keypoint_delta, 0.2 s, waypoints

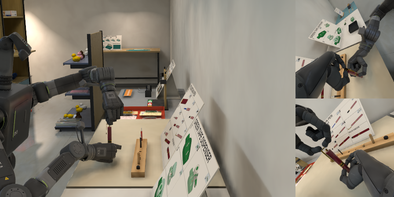R -162 532 1453, 8 29 95, 100 3 -9, 2, tips 18 34 106, 19 58 107, 7 45 63, -10 43 56, -22 41 51. L -159 434 1442, 2 100 -5, -33 5 94, 2, tips 18 -33 107, 19 -57 108, 6 -45 67, -10 -41 59, -21 -41 54. Base. Camera 582, 0 22 98, 100 1 0

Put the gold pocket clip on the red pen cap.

R500503500504501500495501500t502520489i504481487m500500500r499499500l501500500 L501502499501499495498499504t500498499i501503498m500500500r500500501l500500500 B500500500
